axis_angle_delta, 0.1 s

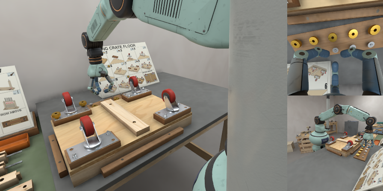R 658 31 64, -2 0 -100, 58 82 -1, 31, tips 0 -24 133, 20 12 133, -20 12 132. Base. Camera -81 286 352, 76 -53 -39, -59 -81 -5

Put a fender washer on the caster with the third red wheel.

position: 0.5 0.2 -1.5; rotation: -0.16 -0.90 0.40 1.1; thumb: 0.0 0.1 0.0; index: 0.1 0.0 0.0; middle: 0.1 0.0 -0.1
base: 0.0 0.0 0.0
